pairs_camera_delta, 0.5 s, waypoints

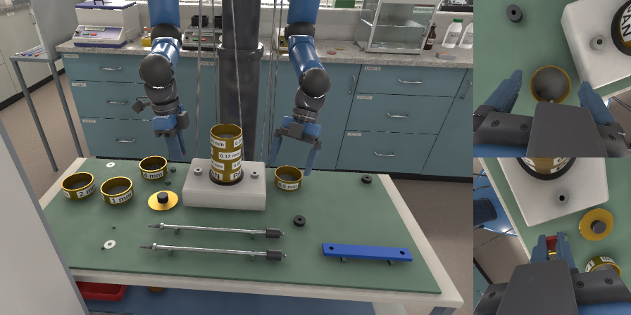R -156 -13 814, 13 84 53, -20 54 -82, 17. L 144 19 819, -25 95 21, -83 -32 45, 94. Base. Camera 547, 2 -83 -56

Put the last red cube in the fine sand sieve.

R: position x=+63 y=-87 z=-82 rotation rx=-2.9 ry=+39.6 rz=+26.9 grip=-8 | L: position x=+0 y=-1 z=+0 grip=+1 | base forward=+0 left=+0 turn_left=+0.0
